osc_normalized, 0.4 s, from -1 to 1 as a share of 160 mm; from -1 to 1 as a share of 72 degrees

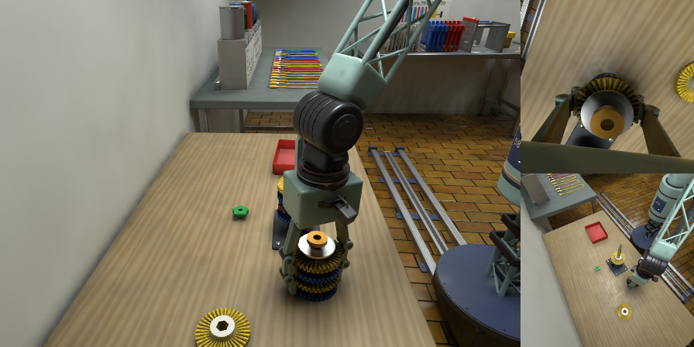R 805 476 25, 0 0 -100, 93 37 0, 89. Camera 876 1003 561, 6 -87 -49, -100 -6 -2

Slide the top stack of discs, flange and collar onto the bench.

[-0.001, 0.002, -0.015, 0.000, 0.000, 0.000, -0.32]
